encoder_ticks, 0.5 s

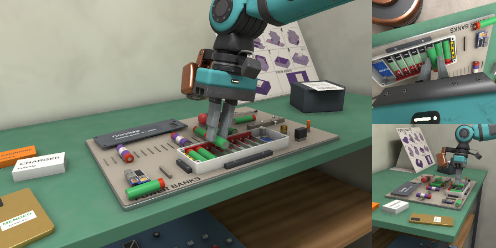R joints -11 -20 124 14 74 10, 441 123 909, 0 23 -97, 5 97 23, 16. Camera 25 431 1106, 82 -47 -32, -51 -86 -5
1928,1823,3455,2205,2887,2157,16

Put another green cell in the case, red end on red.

1925,1822,3470,2204,2864,2154,0
